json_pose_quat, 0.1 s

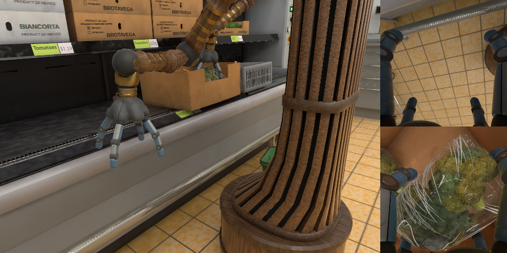R 642 -224 801, 21 -6 -98, -97 -10 -21, 169, tips 0 -81 184, 119 -7 172, 2 107 178, -103 -8 179. L 293 624 701, 6 5 -100, 51 -86 -1, 195, tips 0 110 179, 110 0 179, 0 -110 179, -110 0 179. Camera -405 1072 1052, 64 -69 -33, -74 -67 -3
{"right": {"position": [0.642, -0.224, 0.801], "rotation": [0.051, -0.734, 0.671, -0.098], "gripper": 0.169, "thumb": [0.000, -0.081, 0.184], "index": [0.119, -0.007, 0.172], "middle": [0.002, 0.107, 0.178], "ring": [-0.103, -0.008, 0.179]}, "left": {"position": [0.293, 0.624, 0.701], "rotation": [0.017, -0.963, -0.265, -0.036], "gripper": 0.195, "thumb": [0.000, 0.110, 0.179], "index": [0.110, 0.000, 0.179], "middle": [0.000, -0.110, 0.179], "ring": [-0.110, 0.000, 0.179]}}

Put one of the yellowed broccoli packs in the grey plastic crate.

{"right": {"position": [0.646, -0.235, 0.852], "rotation": [0.025, -0.687, 0.716, -0.122], "gripper": 0.154, "thumb": [0.000, -0.074, 0.183], "index": [0.064, 0.000, 0.182], "middle": [0.000, 0.055, 0.183], "ring": [-0.052, 0.000, 0.183]}, "left": {"position": [0.294, 0.624, 0.702]}}
